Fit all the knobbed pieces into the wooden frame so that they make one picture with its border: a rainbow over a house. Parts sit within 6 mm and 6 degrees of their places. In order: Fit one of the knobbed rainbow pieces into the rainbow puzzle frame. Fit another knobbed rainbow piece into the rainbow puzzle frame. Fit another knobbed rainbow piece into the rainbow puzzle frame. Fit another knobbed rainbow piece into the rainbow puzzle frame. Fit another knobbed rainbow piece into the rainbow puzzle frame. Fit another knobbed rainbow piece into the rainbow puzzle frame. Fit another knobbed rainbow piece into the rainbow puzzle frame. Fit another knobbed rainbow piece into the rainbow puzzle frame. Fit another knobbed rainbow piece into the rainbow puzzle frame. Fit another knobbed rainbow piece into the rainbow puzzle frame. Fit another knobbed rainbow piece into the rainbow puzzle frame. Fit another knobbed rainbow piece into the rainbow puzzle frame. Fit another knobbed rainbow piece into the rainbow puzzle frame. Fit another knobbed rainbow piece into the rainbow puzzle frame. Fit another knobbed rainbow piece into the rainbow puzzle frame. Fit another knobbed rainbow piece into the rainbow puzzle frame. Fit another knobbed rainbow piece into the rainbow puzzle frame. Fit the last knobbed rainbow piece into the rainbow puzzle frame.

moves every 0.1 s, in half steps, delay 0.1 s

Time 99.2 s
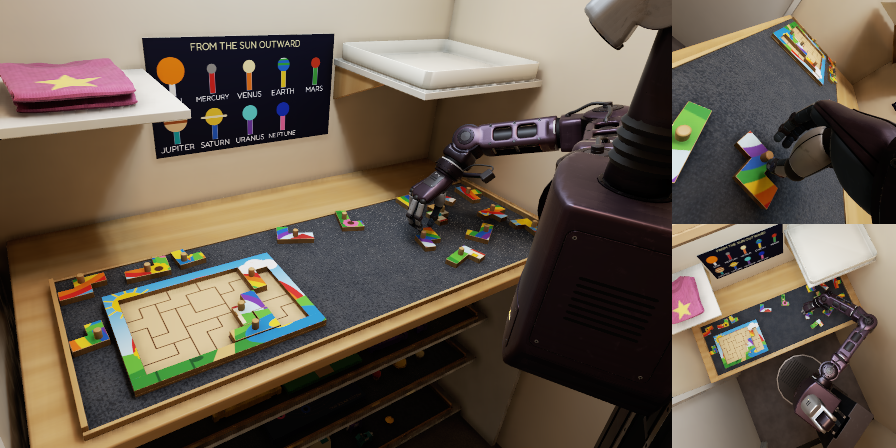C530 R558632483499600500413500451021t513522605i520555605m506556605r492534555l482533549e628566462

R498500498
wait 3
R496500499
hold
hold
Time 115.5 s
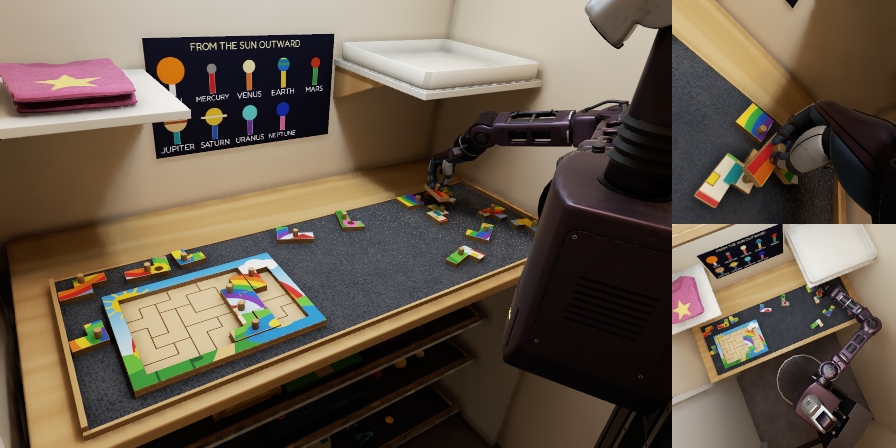C530 R567626518500600500450500586006t512531604i520550605m505549604r492535552l482534547e632565460

R401500415498514500500
R401498415500514500500
R405498418500512502500
R414500424500512502500
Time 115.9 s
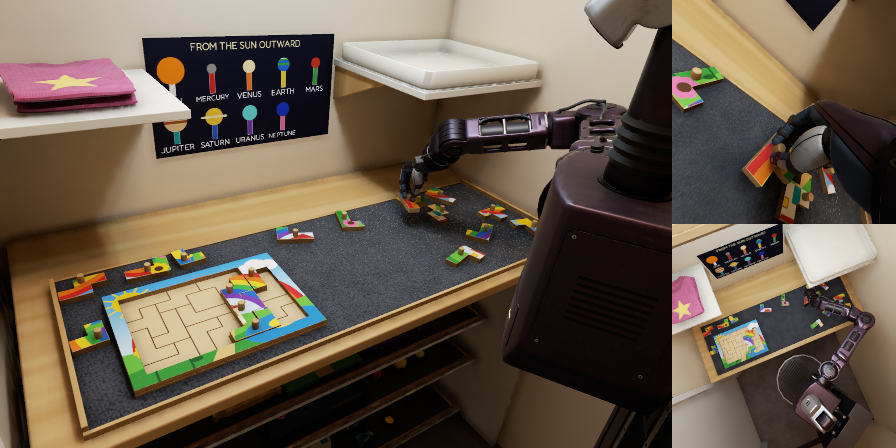C530 R547626502500600500458500591006t512531604i520550605m505549604r492535552l482534547e622567466

R435500442498510500500
R456500462
R479500482
hold
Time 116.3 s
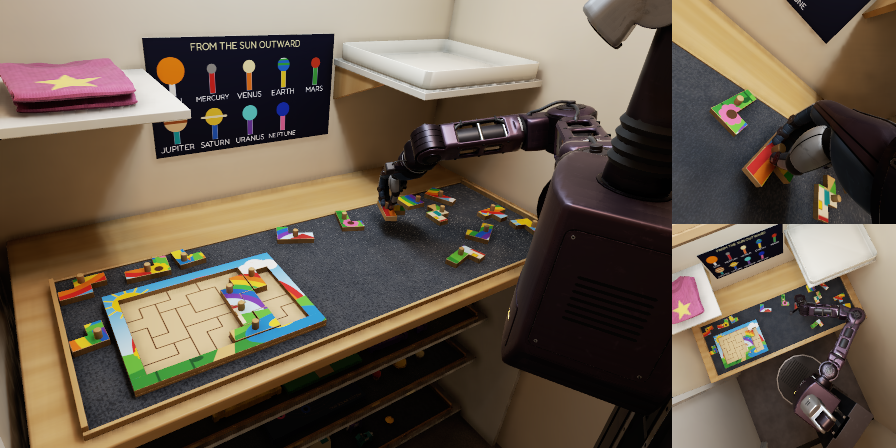C530 R537626493500600499462501593006t512531604i520550605m505549604r492535552l482534547e613569469

R500498498
R500498498
hold
hold
hold
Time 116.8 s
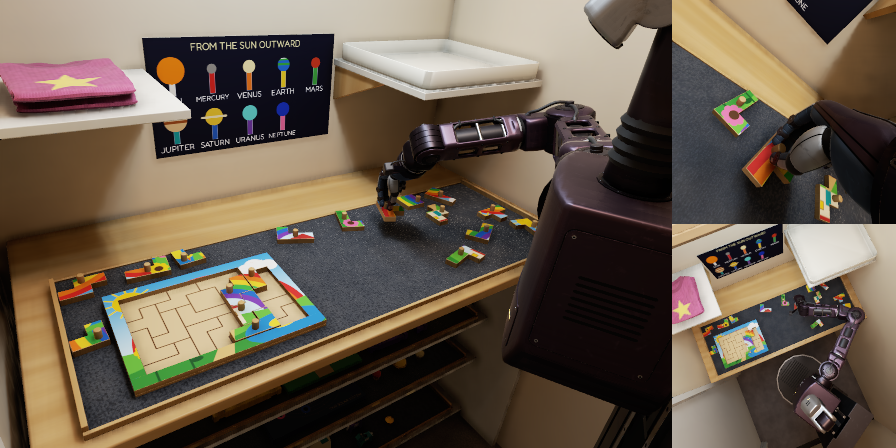C530 R537626493500600499462501592006t512531604i520550605m505549604r492535552l482534547e613569469

R502500500
hold
R500500500
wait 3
B501503498
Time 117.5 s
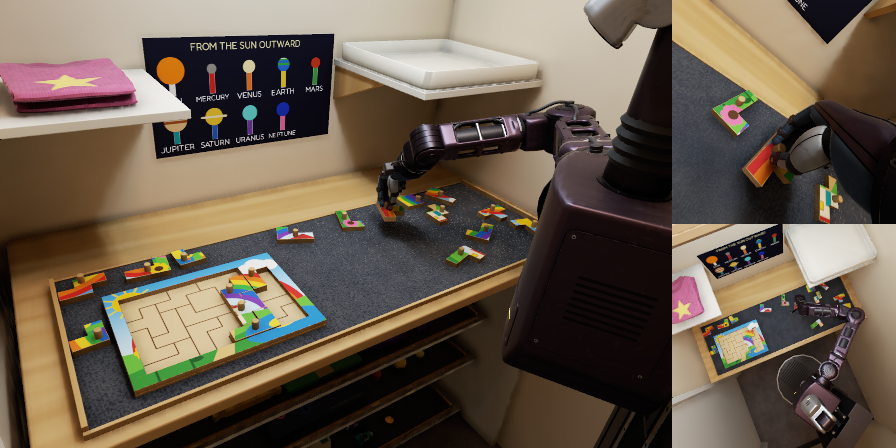C530 R537626494500600499462501593006t512531604i520550605m505549604r492535552l482534547e613569469

B505512492
B511524483
B517537473
B522547467
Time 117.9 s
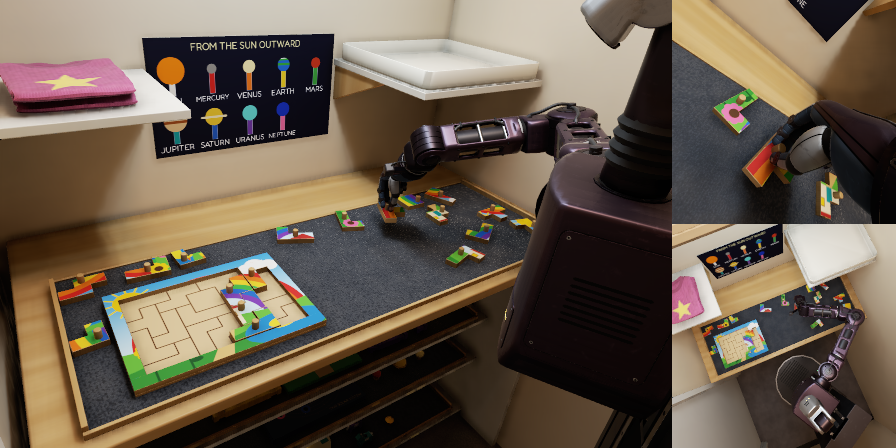C530 R537626490500600499466501594006t512531604i520550605m505549604r492535552l482534547e611569462

B525554462
B527557459
B527557458
Rt502503499m500498499 B525554461
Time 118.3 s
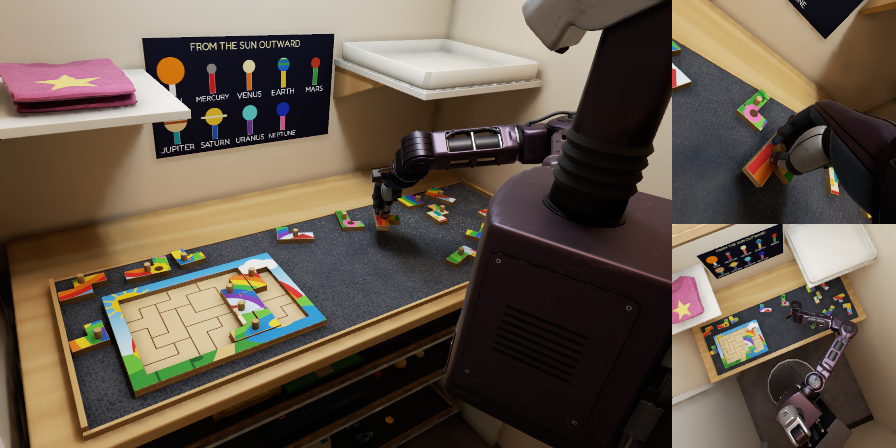C530 R532626480500600499476501597006t512531604i520550605m505549604r492535552l482534547e603569443

B522548465
B518540471
B513529479
B508517488
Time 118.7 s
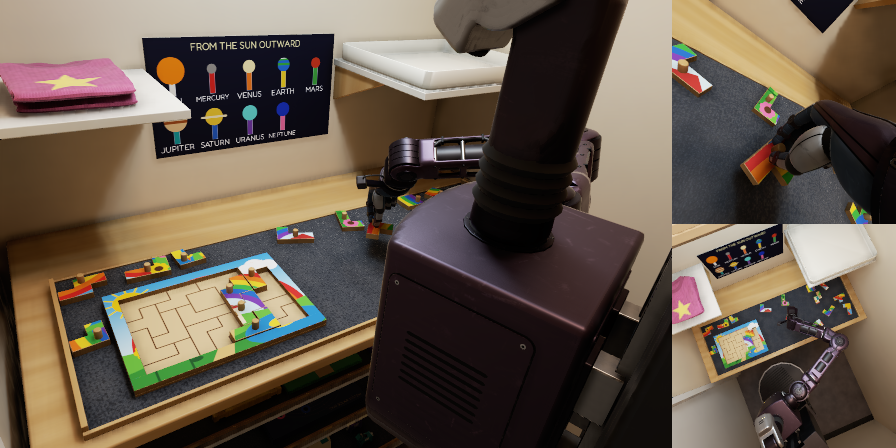C530 R528626472500600499485501599006t514531604i520550605m505549604r492535552l482534547e596569429

Rt499503499m500499500
hold
hold
hold
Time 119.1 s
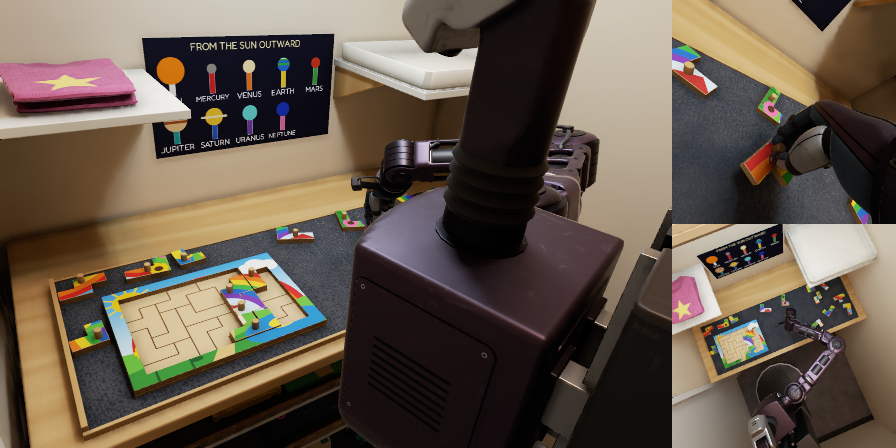C530 R528626472500600499487501599006t513531604i520550605m505549604r492535552l482534547e595569428

hold
hold
hold
hold
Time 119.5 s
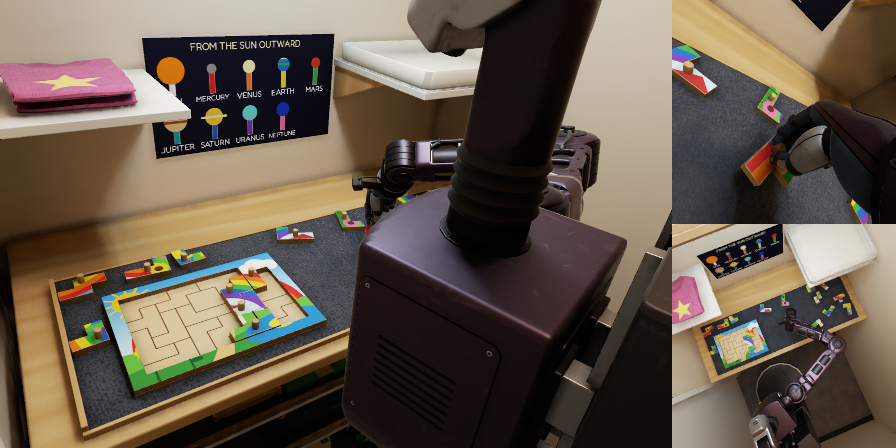C530 R528626471500600499487501599006t513531604i520550605m505549604r492535552l482534547e595569428

R489498492500504500500
R476498486500508500500
R461498479500512500500
R457500478500514500500
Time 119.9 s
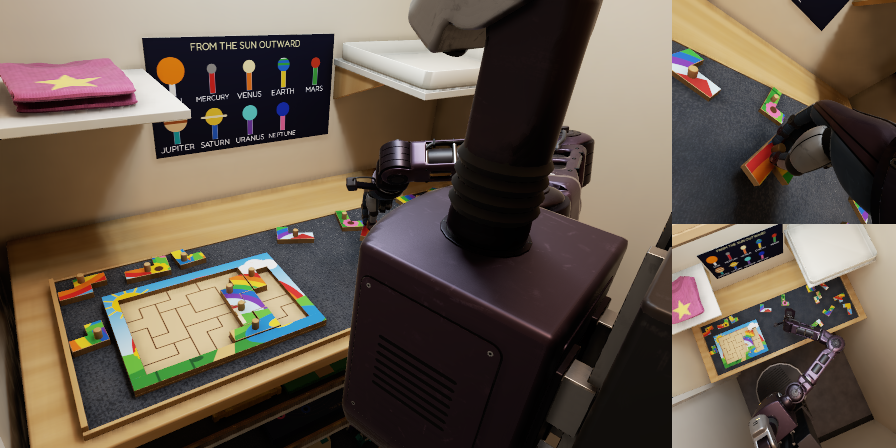C530 R524626469500600499491501600006t513531604i520550605m505549604r492535552l482534547e591569430

R456500476500514500500e457502523
R458502476500512500500
R456500476500514500500e447474525
R456500476500516498500
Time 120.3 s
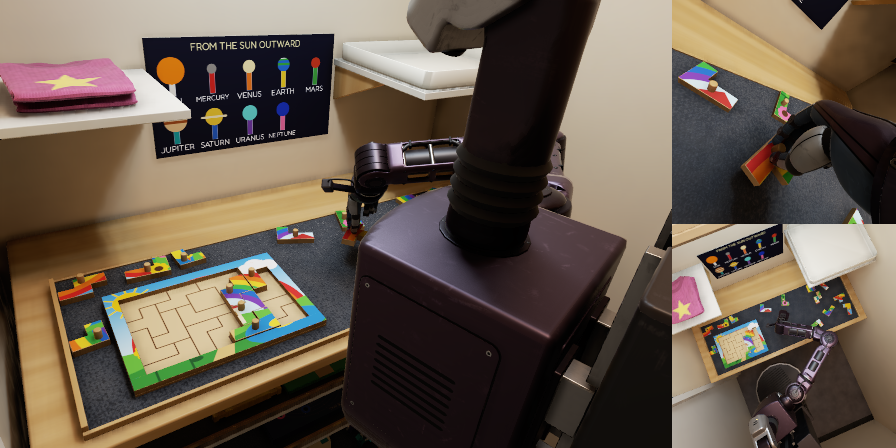C530 R515627464500600499501501600006t513531604i520550605m505549604r492535552l482534547e582569435

R450494475502518498500e417418524
R443496469500520498500e405424518
R429498463500524500500e382432509
R415500454500530500500e356438499
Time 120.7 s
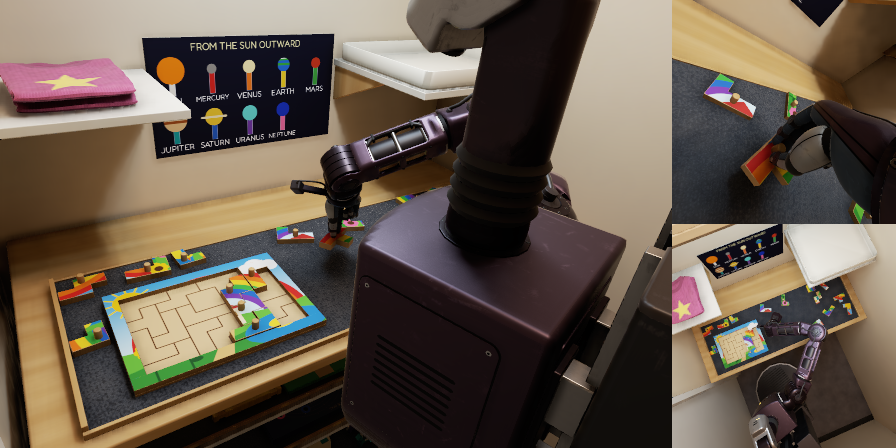C530 R503626459500600499515501599006t513531604i520550605m505549604r492535552l482534547e561554439

R402498448500534500500e340448484
R394498442500536498500e339460467
R391500440500536500500e340468449
R391500440500536500500e344472429
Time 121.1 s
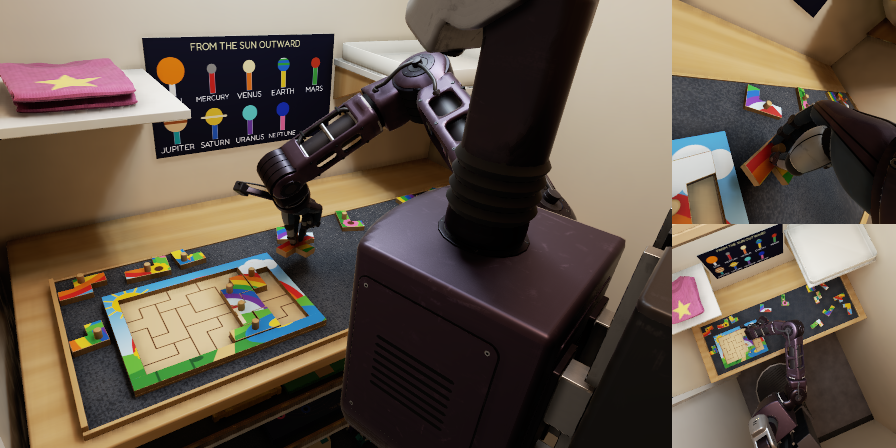C530 R482626448500600500539500592006t513531604i520550605m505549604r492535552l482534547e529545433

R391498440500536500500e353480415
R389496439500536500500e371506416
R400502446500532500500e394526422
R417508453500528500500e410532423
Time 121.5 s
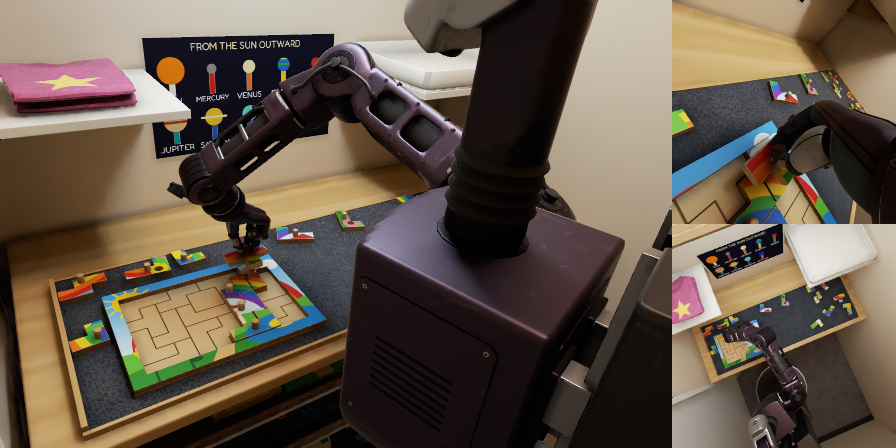C530 R458627436501600500563500578006t513531604i520550605m505549604r492535552l482534547e502545416

R443518467500520502500e434532439
R467528480
R489528492500504502500
hold
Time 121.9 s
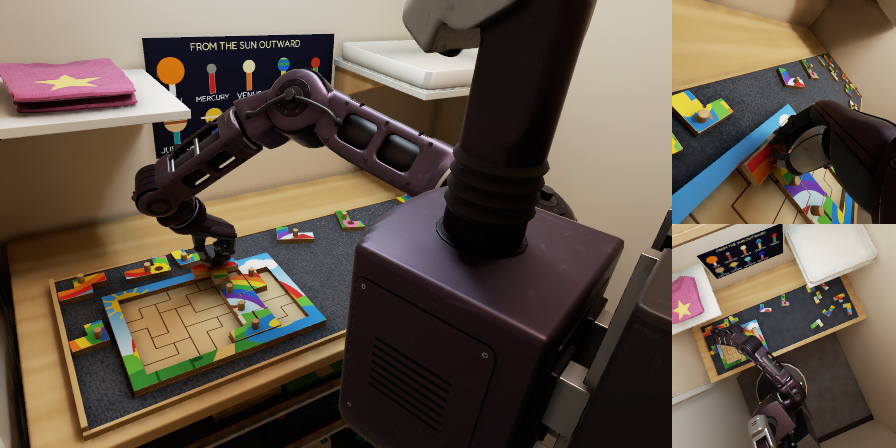C530 R452631433500600500568500573006t513531604i520550605m505549604r492535552l482534547e492551408

R500502498
hold
hold
hold
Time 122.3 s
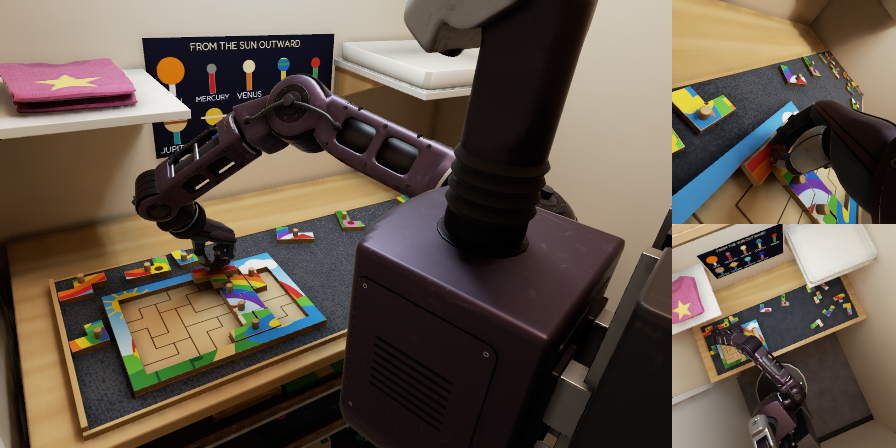C530 R452632433500600500568500573006t513531604i520550605m505549604r492535552l482534547e492551408

hold
R502498498
hold
R502498498
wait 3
R502498500500496498500
R505500505497490495500
R505504505497490495500
